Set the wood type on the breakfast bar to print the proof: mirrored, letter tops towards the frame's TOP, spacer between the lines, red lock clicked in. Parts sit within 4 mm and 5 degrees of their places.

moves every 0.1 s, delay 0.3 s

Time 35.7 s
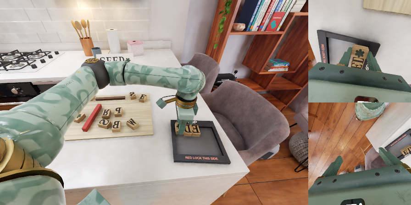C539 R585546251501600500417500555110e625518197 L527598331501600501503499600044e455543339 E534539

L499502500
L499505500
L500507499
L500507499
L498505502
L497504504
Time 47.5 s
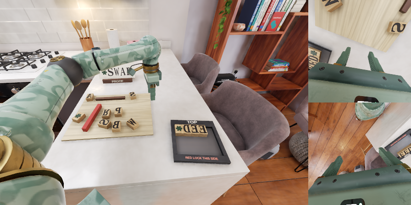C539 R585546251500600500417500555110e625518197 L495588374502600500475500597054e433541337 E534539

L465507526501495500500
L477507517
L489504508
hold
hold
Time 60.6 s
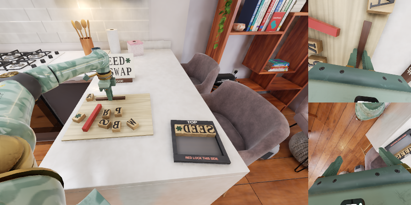C539 R585546251501600500417500555110e625518197 L440604387500600500491500600017e404547324 E534539

L521461486
L534464477500501501500
L544476470500502501500
L551487466499502501500
L553494465499502501500
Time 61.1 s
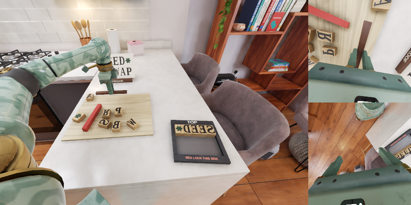C539 R585546251501600500417500555110e626518197 L449588382500600501492499600016e405543325 E534539

L553499464499502501500
L554501464
L554502464500502500500
L553503464500503501500
L553504464
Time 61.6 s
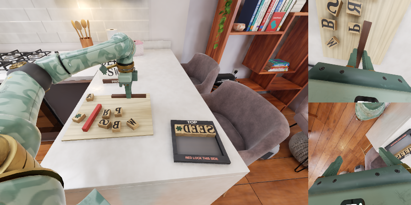C539 R585546251501600500417500555110e625518197 L477585363497600501495499600016e415542331 E534539

L553504464499502501500
L553505465
L553505465500502500500
L552506465500502500500
L552508465500502500500
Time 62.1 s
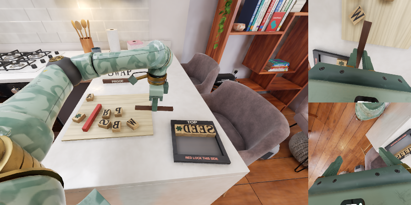C539 R585546251501600500417500555110e625518197 L504587345495600501499499600016e433541337 E534539

L551511466500502500500
L548514468500502500500
L539516474
L526517482
L513513491
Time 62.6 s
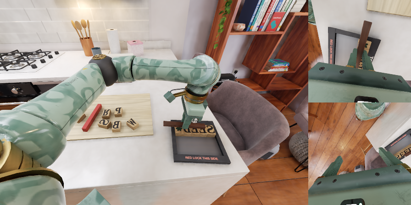C539 R585546251501600500417500555110e625518197 L533591327493600501503499600016e462540338 E534539

L504506497
hold
hold
hold
hold
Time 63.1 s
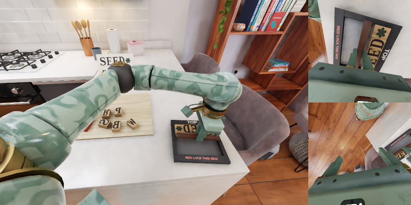C539 R585546251501600500417500555110e625518197 L543598320494600501503499600016e476544335 E534539

L499500501
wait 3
L499502499
L499506499
L499509500e500511499
L500511500
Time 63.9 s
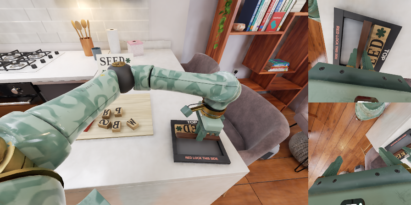C539 R585546251500600500417500555110e625518197 L543598320494600501503499600016e475544335 E534539

L501507500
L503503499
L502502499500500498500
L501504500500500495500
L500505500500500495500
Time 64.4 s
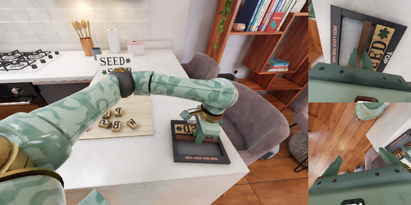C539 R585547251501600500417500555110e625518197 L543603320494600501503499600016e476549334 E534539

L500505500500500496500
hold
hold
L500500499500500500510
L500500499500500500507
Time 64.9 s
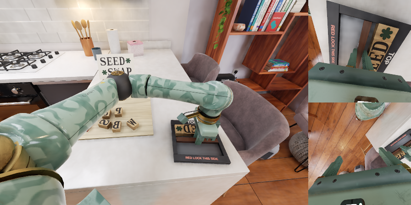C539 R585547251501600500417500555110e626518197 L543605321501600501503499600017e472552335 E534539

hold
hold
L500498500
L499490500499500500500
L498484498
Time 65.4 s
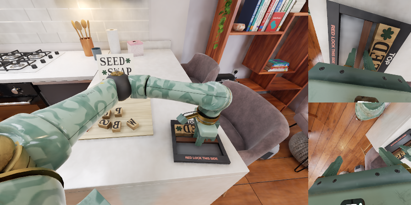C539 R585547251500600500417500555110e625518197 L543605320501600501503499600023e472552335 E534539

L497487486
L498494474500500501500
L499501478
L499506489
L499511496
